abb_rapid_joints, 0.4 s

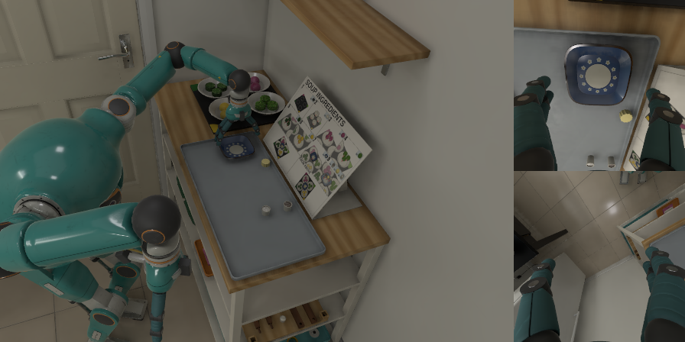R joints 7 141 37 64 -49 110 100, 469 -407 312, 0 0 -100, 0 100 0, 126, tips 0 -75 146, 12 74 147, -12 74 147. L joints 98 100 -58 109 -76 94 66, 461 382 74, 1 1 -100, 86 50 1, 126, tips 0 78 144, 12 -76 145, -12 -76 145. Torso joints 353. Base. Camera 642 -784 1039, -6 72 -69, 99 15 7
T_ROB_R: MoveAbsJ [6.5,140.9,36.6,63.8,-48.8,110.0,99.9], vmax, fine, tool0;
T_ROB_R: g_MoveTo 126.1;
T_ROB_R: Set_thumb [0.0,-74.9,145.6];
T_ROB_R: Set_index [11.5,73.6,146.7];
T_ROB_R: Set_middle [-11.5,73.6,146.7];
T_ROB_L: MoveAbsJ [98.4,100.4,-57.8,109.5,-76.0,93.7,66.1], vmax, fine, tool0;
T_ROB_L: g_MoveTo 126.1;
T_ROB_L: Set_thumb [0.0,78.4,143.7];
T_ROB_L: Set_index [11.5,-76.4,145.2];
T_ROB_L: Set_middle [-11.5,-76.4,145.3];
Set_torso [353.0];
Set_base [0.0,0.0,0.0];

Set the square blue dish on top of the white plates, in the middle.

T_ROB_L: MoveAbsJ [93.8,100.8,-59.6,112.1,-78.4,87.7,66.8], vmax, fine, tool0;
T_ROB_L: Set_thumb [0.0,78.3,143.7];
T_ROB_L: Set_index [11.5,-76.8,145.1];
T_ROB_L: Set_middle [-11.5,-76.8,145.2];
Set_base [0.0,0.3,0.0];
